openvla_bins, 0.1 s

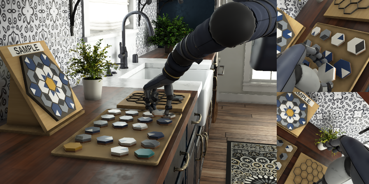R 92 -327 1295, 0 98 21, -96 -6 28, 96, tips 15 -12 123, 21 106 124, 4 106 125, -13 107 122, -28 104 102. L 69 59 1192, 0 98 21, 74 14 -66, 41, tips 15 -18 124, 24 -74 125, 6 -74 125, -10 -40 61, -21 -40 55. Camera 1283, 0 -98 -21

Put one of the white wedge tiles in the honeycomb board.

128 128 128 128 128 128 255 128 128 128 128 128 128 128 128 128 128 128 128 128 128 128 127 124 146 128 128 128 71 128 128 128 128 128 128 128 128 128 128 127 127 128 128 127
